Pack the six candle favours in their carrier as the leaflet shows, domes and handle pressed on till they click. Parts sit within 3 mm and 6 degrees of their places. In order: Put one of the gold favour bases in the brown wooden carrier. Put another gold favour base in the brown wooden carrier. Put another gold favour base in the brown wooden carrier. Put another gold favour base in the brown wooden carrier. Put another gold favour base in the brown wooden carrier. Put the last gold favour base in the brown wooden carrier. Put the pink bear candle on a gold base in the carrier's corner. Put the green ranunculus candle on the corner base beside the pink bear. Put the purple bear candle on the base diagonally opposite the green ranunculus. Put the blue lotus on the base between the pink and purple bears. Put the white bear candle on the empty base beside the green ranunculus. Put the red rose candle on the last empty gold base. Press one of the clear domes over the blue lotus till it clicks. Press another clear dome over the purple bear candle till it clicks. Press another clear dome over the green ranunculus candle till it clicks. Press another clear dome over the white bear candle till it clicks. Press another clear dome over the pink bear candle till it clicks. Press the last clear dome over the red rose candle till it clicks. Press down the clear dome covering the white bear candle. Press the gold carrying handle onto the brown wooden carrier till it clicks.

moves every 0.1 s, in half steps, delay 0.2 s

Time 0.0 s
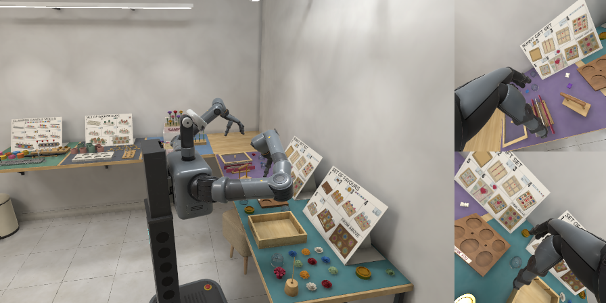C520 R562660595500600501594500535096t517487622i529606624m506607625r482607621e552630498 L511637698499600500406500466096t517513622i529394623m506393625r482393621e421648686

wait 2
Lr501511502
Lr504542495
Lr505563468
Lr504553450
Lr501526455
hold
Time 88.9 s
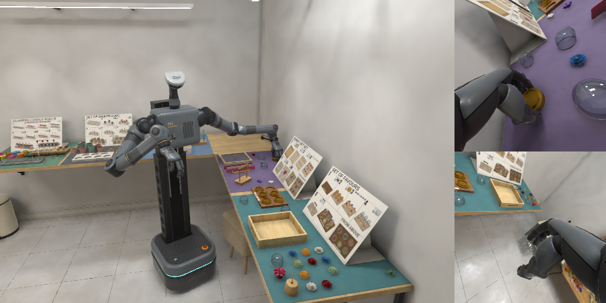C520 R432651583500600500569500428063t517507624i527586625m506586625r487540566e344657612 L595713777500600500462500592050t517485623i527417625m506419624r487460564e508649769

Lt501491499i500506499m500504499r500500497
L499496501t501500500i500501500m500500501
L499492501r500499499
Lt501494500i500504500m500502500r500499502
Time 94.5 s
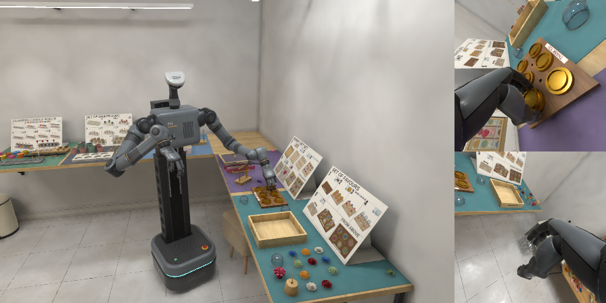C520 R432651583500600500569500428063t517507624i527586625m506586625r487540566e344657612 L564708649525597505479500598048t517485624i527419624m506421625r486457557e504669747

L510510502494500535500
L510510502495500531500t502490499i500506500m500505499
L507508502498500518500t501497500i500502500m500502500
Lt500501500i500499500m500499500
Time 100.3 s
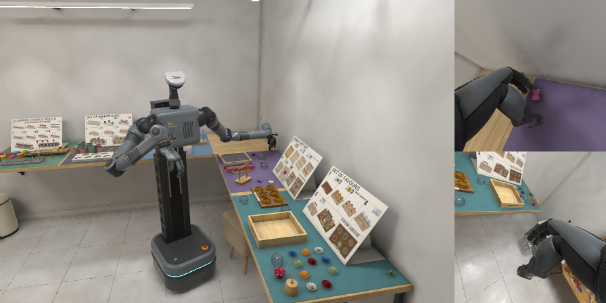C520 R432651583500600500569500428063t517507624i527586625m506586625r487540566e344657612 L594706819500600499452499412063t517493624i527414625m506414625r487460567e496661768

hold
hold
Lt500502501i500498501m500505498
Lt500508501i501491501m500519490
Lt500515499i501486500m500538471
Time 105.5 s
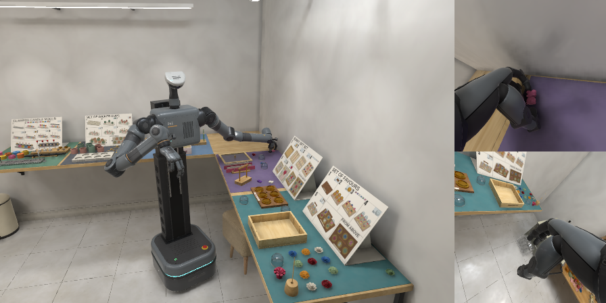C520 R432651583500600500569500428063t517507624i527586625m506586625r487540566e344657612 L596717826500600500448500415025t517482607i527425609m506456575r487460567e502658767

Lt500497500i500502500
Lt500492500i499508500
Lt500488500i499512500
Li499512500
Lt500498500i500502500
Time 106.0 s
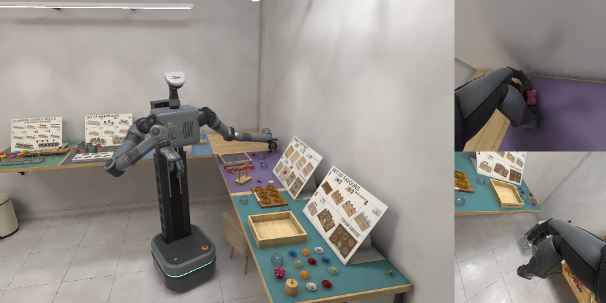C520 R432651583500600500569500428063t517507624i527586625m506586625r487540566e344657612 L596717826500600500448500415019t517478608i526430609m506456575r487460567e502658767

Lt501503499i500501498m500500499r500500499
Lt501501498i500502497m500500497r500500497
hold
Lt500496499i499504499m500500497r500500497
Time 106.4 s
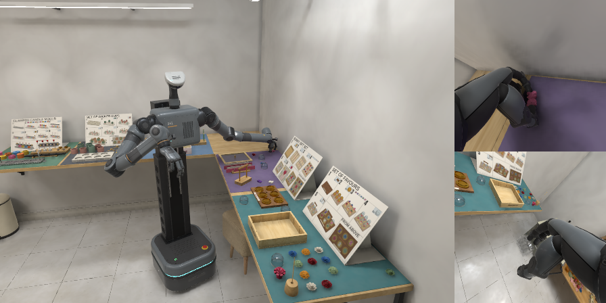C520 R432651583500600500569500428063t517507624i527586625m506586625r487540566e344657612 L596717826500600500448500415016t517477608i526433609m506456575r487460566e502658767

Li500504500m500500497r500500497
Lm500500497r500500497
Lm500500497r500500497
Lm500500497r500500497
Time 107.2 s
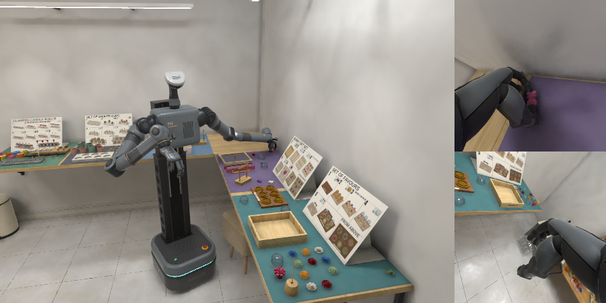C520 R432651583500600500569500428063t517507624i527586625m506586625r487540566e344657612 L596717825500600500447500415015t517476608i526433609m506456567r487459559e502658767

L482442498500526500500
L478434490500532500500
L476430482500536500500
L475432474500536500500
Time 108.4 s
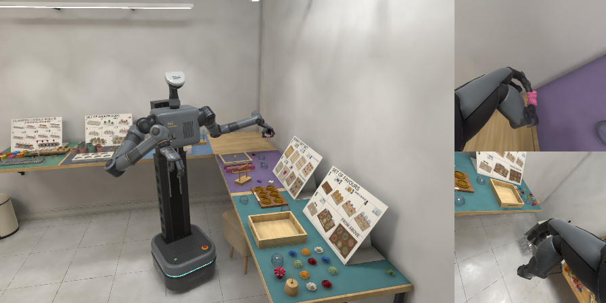C520 R432651583500600500569500428063t517507624i527586625m506586625r487540566e344657612 L582680809500600501405501469015t517476608i526433609m506455565r487458558e475656781

L482456441499536501500
L482458438499536501500
L482458438499536501500
L485460435499536501500
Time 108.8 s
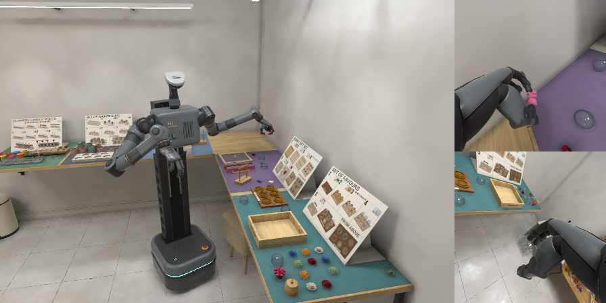C520 R432651583500600500569500428063t517507624i527586625m506586625r487540566e344657612 L578670796501600500400501495015t517476608i526433609m506455565r487458558e471653784

L488462436499536501500
L490464434499536501500
L493464432499536501500
L495466432499536501500
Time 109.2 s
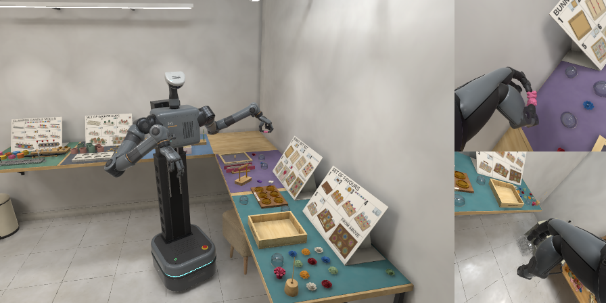C520 R432651583500600500569500428063t517507624i527586625m506586625r487540566e344657612 L575661782500600500402500522015t517476608i526433609m506455565r487458558e470651786

L498468432499536499500
L504472435499534499500
L511476440499530501500
L517484456499524501500
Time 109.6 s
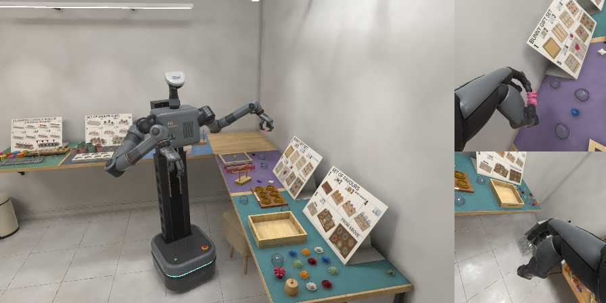C520 R432651583500600500569500428063t517507624i527586625m506586625r487540566e344657612 L574654767501600500412501547015t517476608i526433609m506455565r487458558e474649787

L520490471499518501500
L515496487
hold
hold
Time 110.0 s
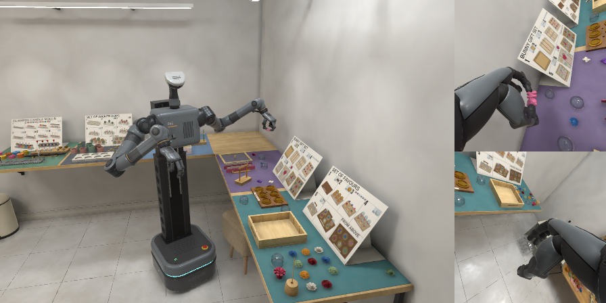C520 R432651583500600500569500428063t517507624i527586625m506586625r487540566e344657612 L577651759500600500421500561015t517476608i526433609m506455565r487458558e482646786

hold
B504500497
L500500500 B514500490
B528499479
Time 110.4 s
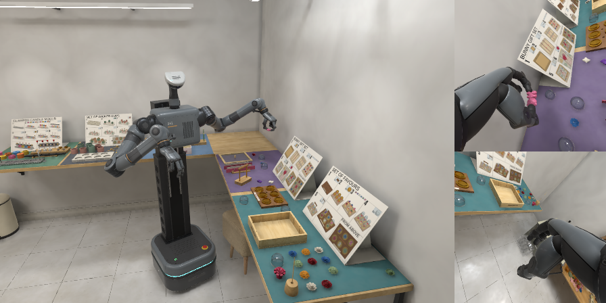C520 R432651583500600500569500428063t517507624i527586625m506586625r487540566e344657612 L577651759500600500421500561015t517476608i526433609m506455565r487458558e483646786

B541499468
L505500485 B551498461
R500504492 B557498458
R497502497 L500500494501502499500 B559498456
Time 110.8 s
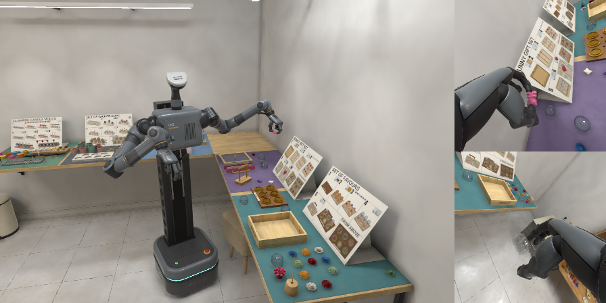C520 R430650570500600500564500423063t517507624i527586625m506586625r487540566e344657606 L588651735500600499425501566015t517476608i526433609m506455565r487458558e493646773

B556498459
L497498503500500500500 B549498463
B539499472
L498498507 B527499483
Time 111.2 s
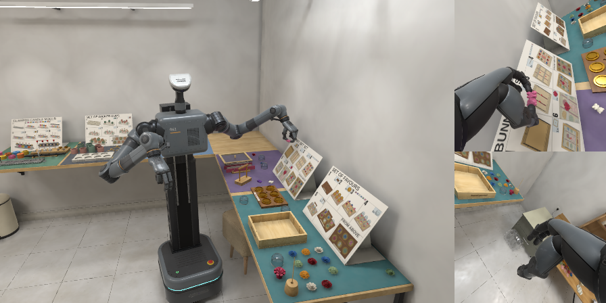C520 R424651546500600500553500415063t517507624i527586625m506586625r487540566e343657594 L602651689500600500435500576015t517476608i526433609m506455565r487458558e513646739

R500496508 L498500513 B512500493
hold
R498494510
L498498504
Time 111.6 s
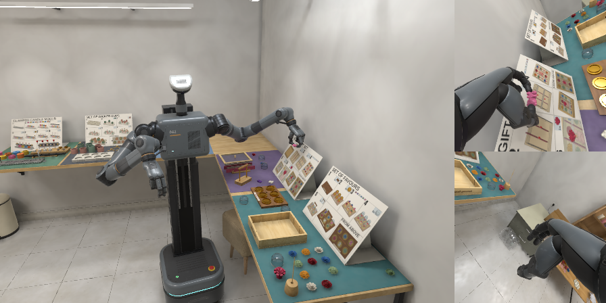C520 R422652537500600501549501413063t517507624i527586625m506586625r487540566e343657588 L606651671500600500439500579015t517476608i526433609m506455565r487458558e521646722

hold
hold
hold
hold
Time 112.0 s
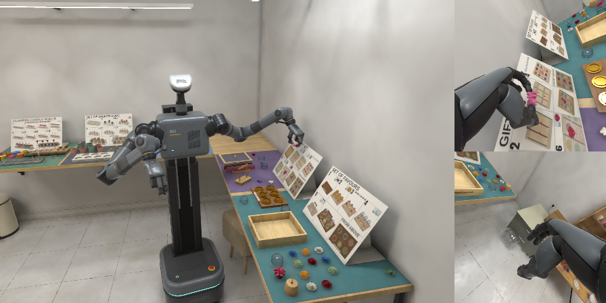C520 R422651538500600500549500413063t517507624i527586625m506586625r487540566e343657588 L605651673500600500439500579015t517476608i526433609m506455565r487458558e520646723

hold
hold
L495506488500506500500
L489512478500514500500
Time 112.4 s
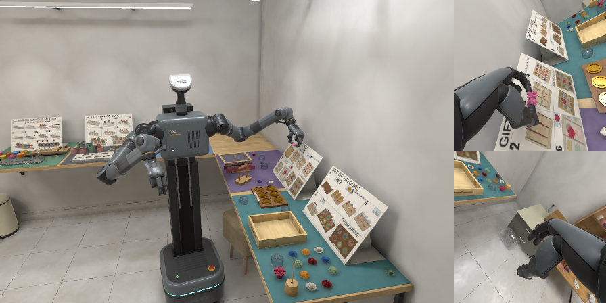C520 R421651538500600500549500413063t517507624i527586625m506586625r487540566e343657588 L605651673500600500439500579015t517476608i526433609m506455565r487458558e520646723

L483520469500522500500
L480524462500528500500
L476528455500532500500
L473532452500534500500
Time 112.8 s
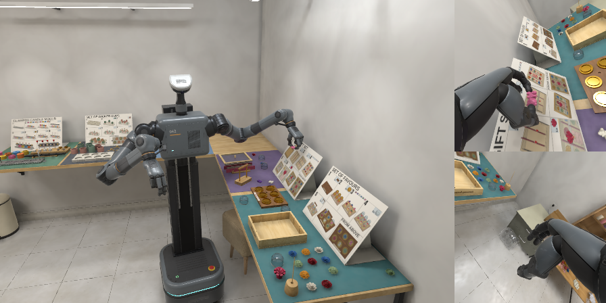C520 R421651538500600500549500413063t517507624i527586625m506586625r487540566e343657588 L603654667500600500449500586015t517476608i526433609m506455565r487458558e521647722

L472534450501534501500
L475532450500534500500
L475532450500534500500
L473534452500534500500
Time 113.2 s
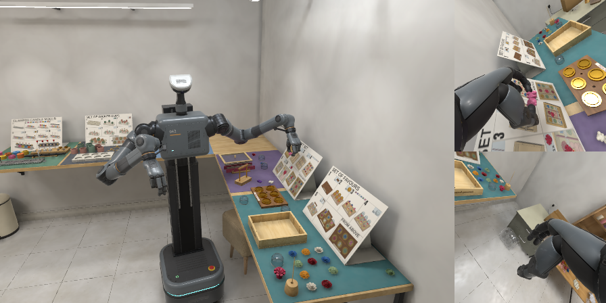C520 R421651538500600500549500413063t517507624i527586625m506586625r487540566e343657588 L597661657500600500472500596015t517476608i526433609m506455565r487458558e522649720

L473534452499536501500
L474534453500536500500
L474534453500534500500
L474536453500534500500
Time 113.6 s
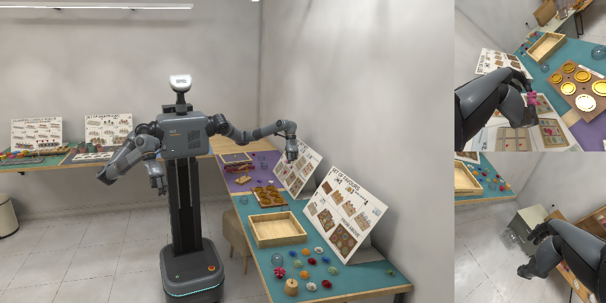C520 R421651538500600500549500413063t517507624i527586625m506586625r487540566e343657588 L591668646500600500499500600015t517476608i526433609m506455565r487458558e524650717

L474538453500534500500
L474536453500534500500
L476538455500534500500
L476538455499534501500
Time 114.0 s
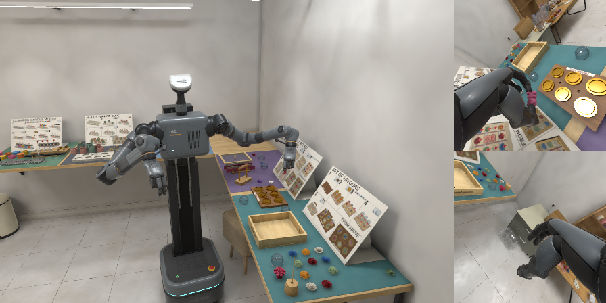C520 R421651538500600500549500413063t517507624i527586625m506586625r487540566e343657588 L585677636500600500525500597015t517476608i526433609m506455565r487458558e528651713

L476538455499534501500
L477540456500534500500
L477542456500534500500
L477544459500534500500
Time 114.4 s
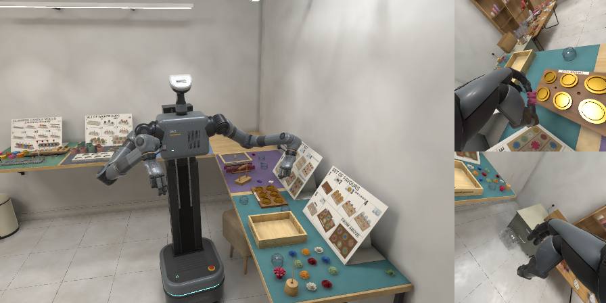C520 R421651538500600500549500413063t517507624i527586625m506586625r487540566e343657588 L580685626500600500550500587015t517476608i526433609m506455565r487458558e533652707

L478546460500534500500
L481546463500534500500
L483548469500532500500
L486546475499530499500
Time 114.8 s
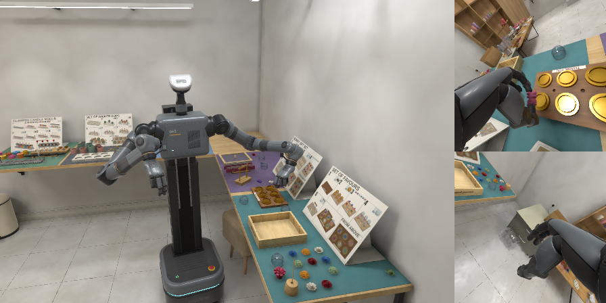C520 R421651538500600500549500413063t517507624i527586625m506586625r487540566e343657588 L575695617500600500571500571015t517476608i526433609m506455565r487458558e538653700

L490538485499524499500
L495530494500516500500
L499516499500508500500
hold
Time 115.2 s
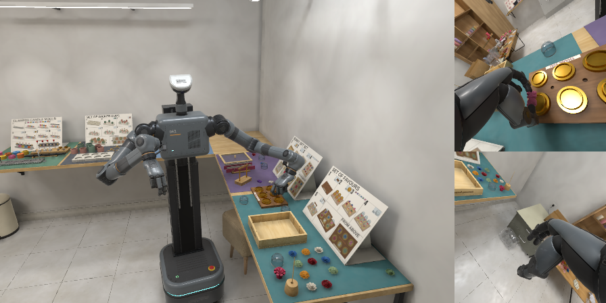C520 R421651538500600500549500413063t517507624i527586625m506586625r487540566e343657588 L572705613500600500583500555015t517476608i526433609m506455565r487458558e541655692

hold
L500506497500494500500
L502512496500486500500
L500516497500484500500
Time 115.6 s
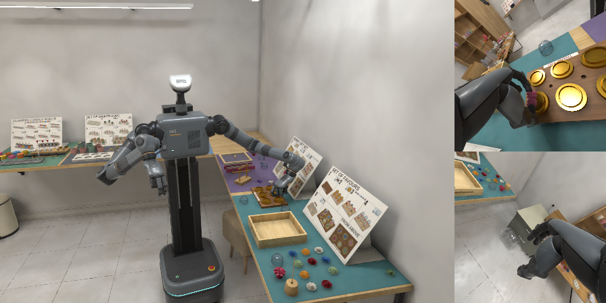C520 R421651538500600500549500413063t517507624i527586625m506586625r487540566e343657588 L572706612500600500584500554015t517476608i526433609m506455565r487458558e541655691

L500516497500486500500
L499514499
L500510500t501499499
L500506500t500499500i500501500
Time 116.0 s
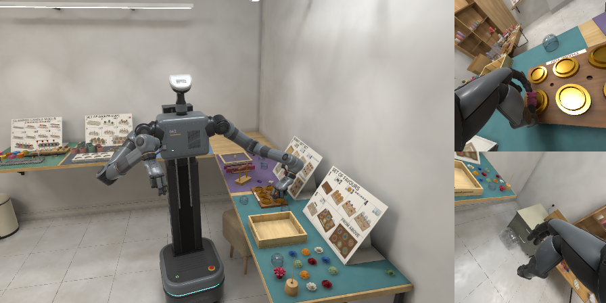C520 R421651538500600500549500413063t517507624i527586625m506586625r487540566e343657588 L573709611500600500578500562015t517476608i526433609m506455565r487458558e539657692

Lt500501500i500499500
Lt500502500
Lt500502500i500498500
Lt500503500i500497500
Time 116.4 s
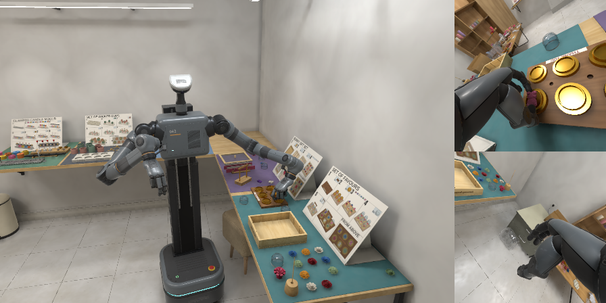C520 R421651538500600500549500413063t517507624i527586625m506586625r487540566e343657588 L573710611500600500578500562016t517476608i526432609m506455565r487458558e539657692

Lt500505500i501495500
Lt500503500
Li500496500
Lm500501504r500501503
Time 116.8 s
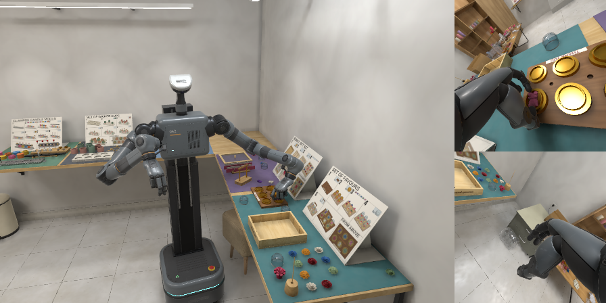C520 R421651538500600500549500413063t517507624i527586625m506586625r487540566e343657588 L573710611500600500578500562022t517481608i526429609m506455565r487458558e539657692

Lt500499500i500500499m500501507r500501505
Li500501500m500501507r500502506
Lm500500506r500501505
Lr500500504
